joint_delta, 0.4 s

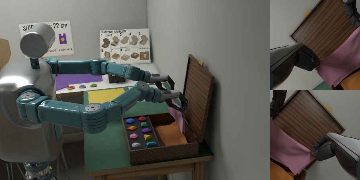R joints 100 39 -90 87 31 -52 70, 725 -206 213, 49 0 -87, 87 0 49, 0, tips 16 44 122, 22 56 125, 4 54 123. L joints 93 4 -79 66 19 -67 70, 725 -13 214, 50 0 -87, -87 1 -50, 0, tips 17 -43 123, 22 -56 125, 5 -52 124. Torso joints 268. Base. Camera 342 -1460 899, 13 90 -41, 99 -16 -5

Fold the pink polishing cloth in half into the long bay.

R476494500445491550487500t501512495i499490496m500498499 L488447495400482554499500t500486494i499512495m500502499 B500500500
